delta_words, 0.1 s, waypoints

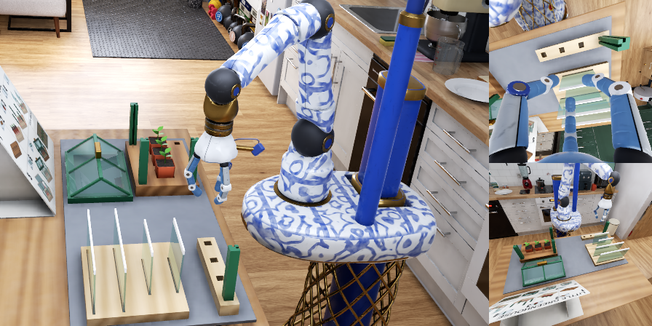R 16 757 1297, 0 100 1, -49 1 -87, 42, tips 0 -29 146, 25 14 147, -25 14 147. Base. Camera 1873, 5 46 88, 99 -12 0

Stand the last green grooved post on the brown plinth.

R right 23 down 10 near 54 ccw 6 open 1t500500500i500500500m499500500 B500500500
